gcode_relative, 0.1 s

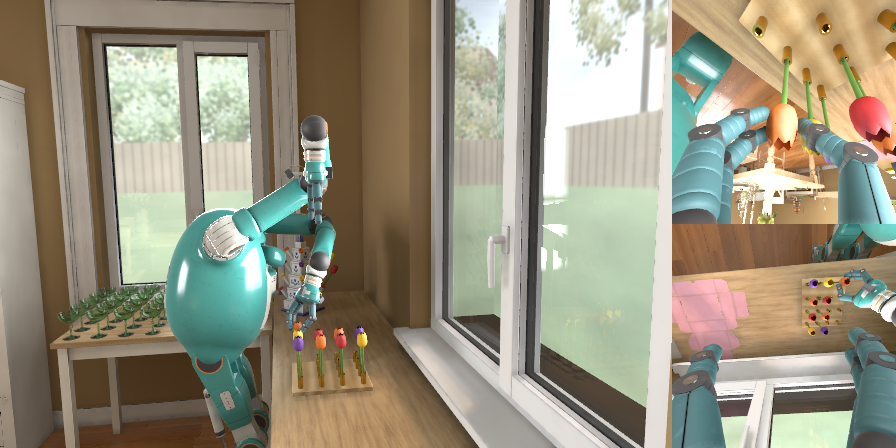R 288 -418 557, 0 0 -100, 0 100 0, 126, tips 0 -75 146, 12 74 147, -12 74 147. L 230 -190 169, -36 -34 -87, 70 -71 -1, 24, tips 0 21 145, 12 -23 146, -12 -18 146. Base. Camera 216 -1606 656, 10 99 -10, 99 -11 -2

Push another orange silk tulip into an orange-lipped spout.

T2 G91 G1 X1.3 Y2.8 Z13.3 A0.3 B0.4 C1.0 S8.7
T2 M100 (thumb) 0.0 -1.3 0.1
T2 M100 (index) 0.0 1.6 0.2
T2 M100 (middle) 0.0 1.5 -0.8
